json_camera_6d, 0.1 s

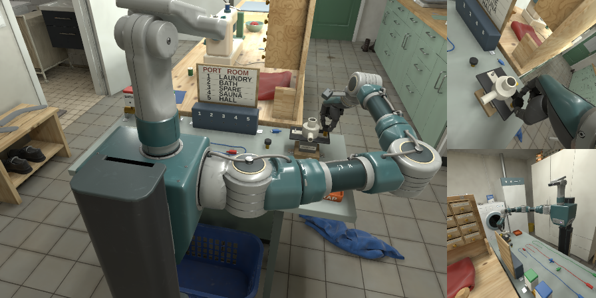R 362 -81 1065, -1 81 58, -22 -57 79, 9, tips 14 30 123, 20 64 125, 7 44 69, -10 40 61, -21 39 56. Base. Camera 1558, 0 -82 -58
{"arm": {"position": [0.362, -0.081, 1.065], "rotation": [-0.976, 0.122, -0.182, -0.219, -0.571, 0.791], "gripper": 0.009, "thumb": [0.014, 0.030, 0.123], "index": [0.020, 0.064, 0.125], "middle": [0.007, 0.044, 0.069], "ring": [-0.010, 0.040, 0.061], "little": [-0.021, 0.039, 0.056]}, "base": [0.000, 0.000, 0.000]}

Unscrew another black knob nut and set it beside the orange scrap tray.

{"arm": {"position": [0.360, -0.082, 1.066], "rotation": [-0.818, 0.336, -0.468, -0.576, -0.485, 0.658], "gripper": 0.000, "thumb": [0.020, 0.058, 0.112], "index": [0.020, 0.036, 0.113], "middle": [0.007, 0.044, 0.066], "ring": [-0.010, 0.040, 0.059], "little": [-0.020, 0.040, 0.054]}, "base": [0.000, 0.000, 0.000]}
